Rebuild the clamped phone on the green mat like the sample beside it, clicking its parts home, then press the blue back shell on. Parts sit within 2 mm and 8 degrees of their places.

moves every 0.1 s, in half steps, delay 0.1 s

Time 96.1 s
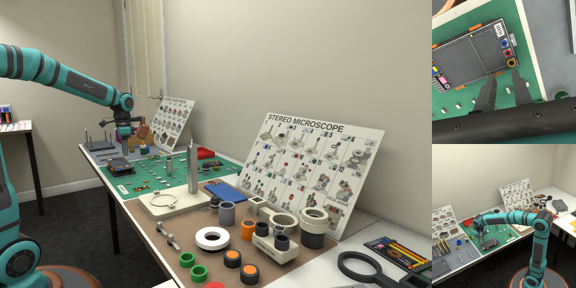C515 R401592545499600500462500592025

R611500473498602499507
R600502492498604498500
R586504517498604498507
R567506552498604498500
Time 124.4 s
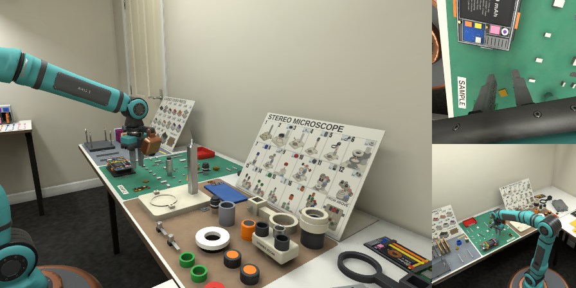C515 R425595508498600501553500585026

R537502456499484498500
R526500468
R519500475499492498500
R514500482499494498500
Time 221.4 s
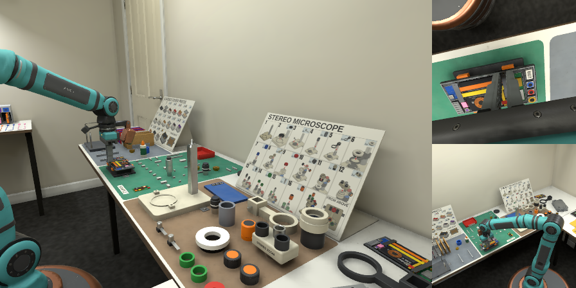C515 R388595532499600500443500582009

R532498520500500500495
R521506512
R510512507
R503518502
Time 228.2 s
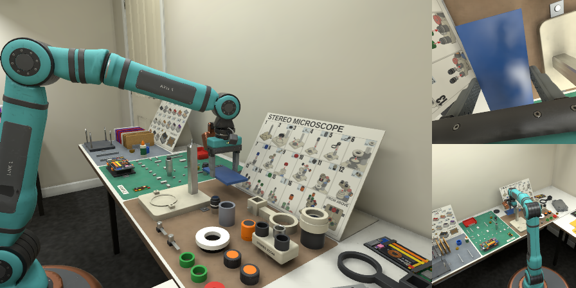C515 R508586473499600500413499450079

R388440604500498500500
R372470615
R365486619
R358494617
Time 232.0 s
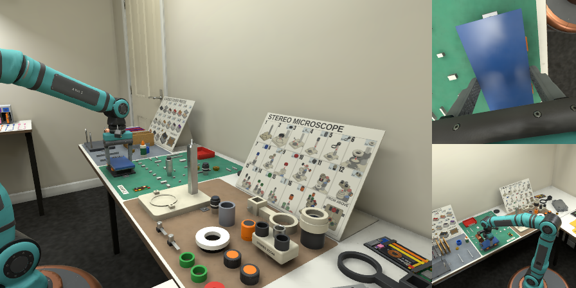C515 R398597530498600500417498444079

hold
hold
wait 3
R498490499
R499482497
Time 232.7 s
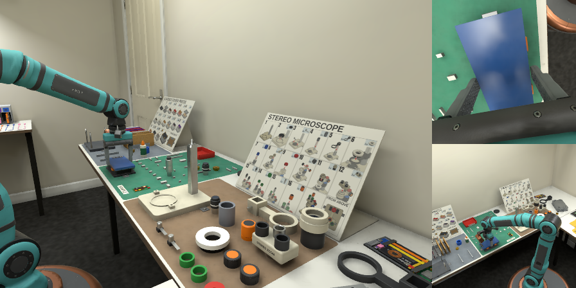C515 R398597530498600500417498444083

R501478498501500498500
R502480497499500497500
hold
hold
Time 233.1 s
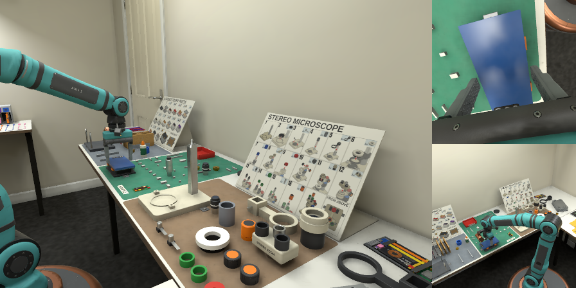C515 R398595530498600500417499444083

hold
hold
R498498499501500498460
R498498499501500498460
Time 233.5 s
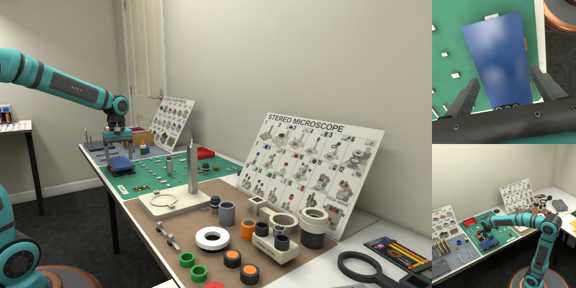C515 R398594530499600499417499444081

R498498499501500498460
R499498497500500500481
hold
hold
R498502499
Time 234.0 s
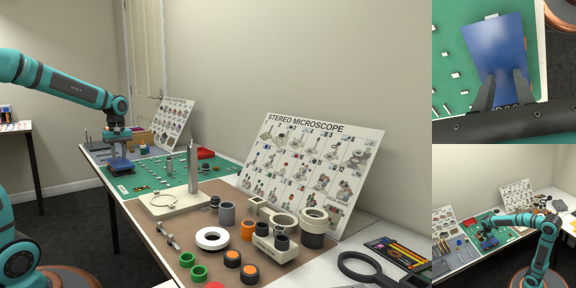C515 R398594529500600500417499444030

R498510499
R498518499
R498524499
R498524499
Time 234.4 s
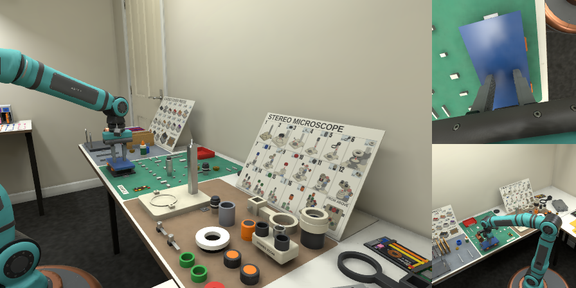C515 R398595530500600500417499444030

R498530499
R498532499
hold
hold
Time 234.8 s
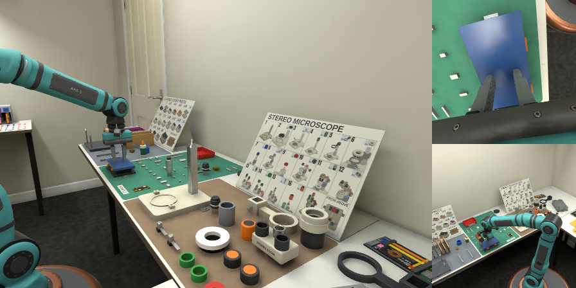C515 R398596529500600500417500444030

hold
R498514499
R497494501499500502513
R497462501
R499432502502500501517
R499412502
R499410497500500500507
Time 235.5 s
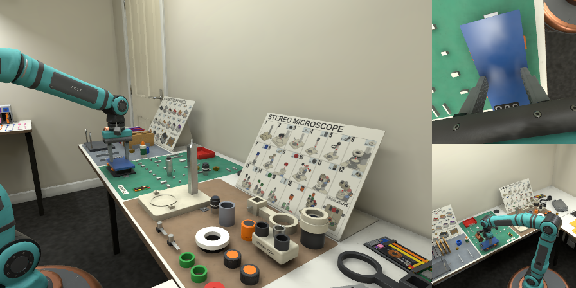C515 R398593530499600499417499444058

R498426496500500500500
R498440499500500500503
R498456499
R498466499
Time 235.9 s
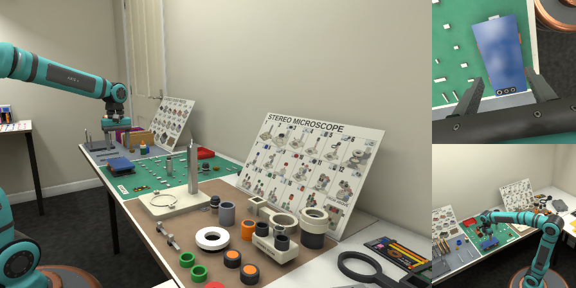C515 R398581530499600500417499444068

R501478498
R501482498
hold
R498492499500500500503
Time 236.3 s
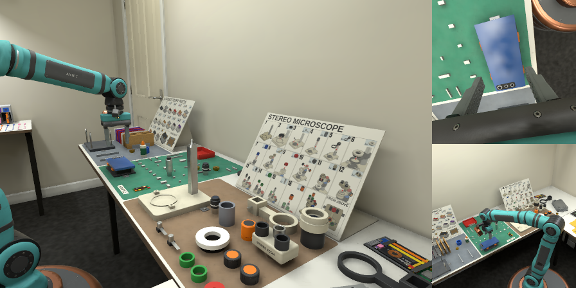C515 R398576530499600500417499444068

hold
hold
hold
hold
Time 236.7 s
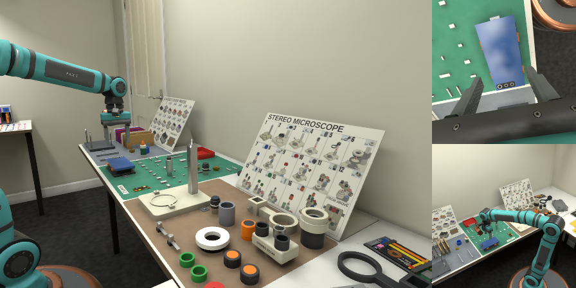C515 R398576530499600500417499444071

hold
hold
hold
hold
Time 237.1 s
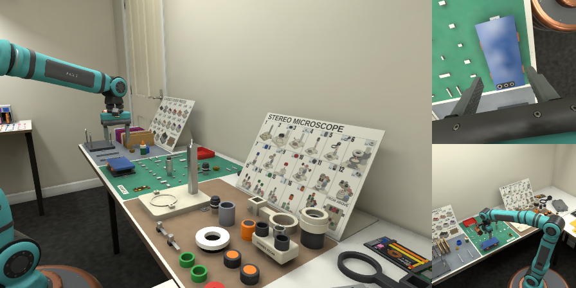C515 R398576530499600500417499444071

hold
hold
hold
hold
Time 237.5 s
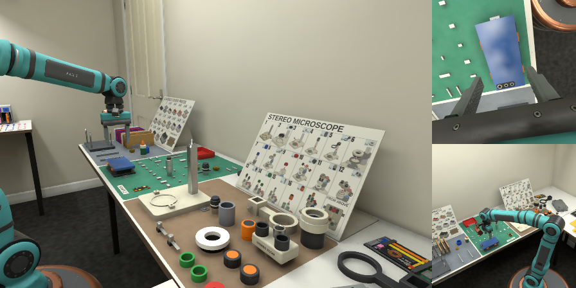C515 R398576530499600500417499444071

done
